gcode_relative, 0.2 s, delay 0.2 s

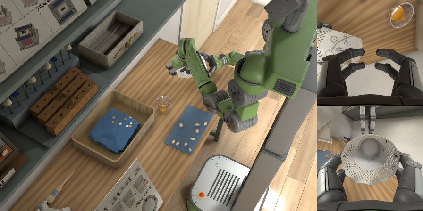R 437 -246 162, 57 81 14, 73 -58 37, 112, tips 18 -65 147, 18 64 147, -18 64 147, -18 -62 147. L 503 -96 228, 25 -20 -95, 54 84 -4, 22, tips 19 19 131, 18 -19 131, -18 -19 130, -18 19 130. Base. Camera -22 1138 1606, 28 -55 -78, -87 -49 3

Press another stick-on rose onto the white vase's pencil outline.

T1 G91 G1 X-0.3 Y-0.4 Z0.3 A4.0 B5.7 C0.8 S97.0
T2 G91 G1 X-22.9 Y31.3 Z-39.2 A0.3 B0.3 C2.8 S21.6
